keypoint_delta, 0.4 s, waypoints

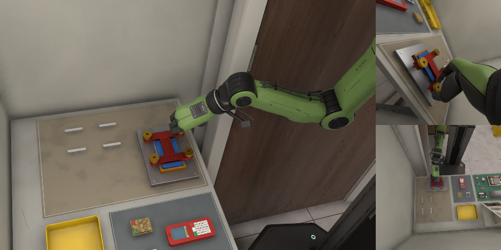R 72 827 719, -23 90 38, -88 -2 -47, 13, tips 15 27 124, 15 67 126, 6 43 74, -10 41 66. Base. Camera 1706, 8 74 66, 99 -11 0

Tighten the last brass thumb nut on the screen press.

R495498506497505486518505500t501510498i502487497m500500500r500500499 B500500500
